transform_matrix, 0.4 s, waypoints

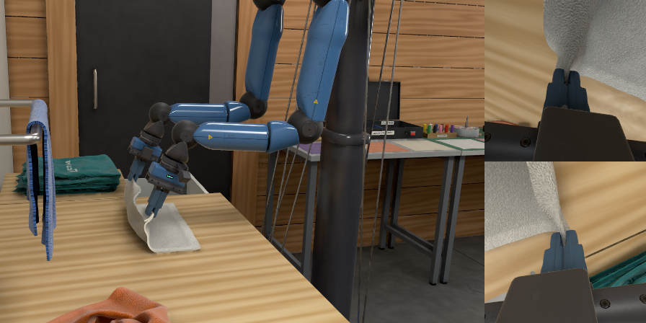R 524 -199 906, 40 0 -92, 92 0 40, 4. L 524 149 907, 40 0 -92, -92 0 -40, 5. Base. Camera 768 1541 1384, -32 -92 -23, -95 32 4
right matrix: 0.001 0.916 0.401 0.524 1.000 -0.001 -0.001 -0.199 0.000 0.401 -0.916 0.906; gripper: 0.004
left matrix: 0.004 -0.916 0.401 0.524 -1.000 -0.004 0.000 0.149 0.001 -0.401 -0.916 0.907; gripper: 0.005
base: 0.000 0.000 0.000

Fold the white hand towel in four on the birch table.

right matrix: 0.002 0.814 0.581 0.480 1.000 -0.001 -0.003 -0.200 -0.002 0.581 -0.814 0.874; gripper: 0.000
left matrix: 0.003 -0.813 0.583 0.479 -1.000 -0.005 -0.002 0.149 0.004 -0.583 -0.813 0.874; gripper: 0.000
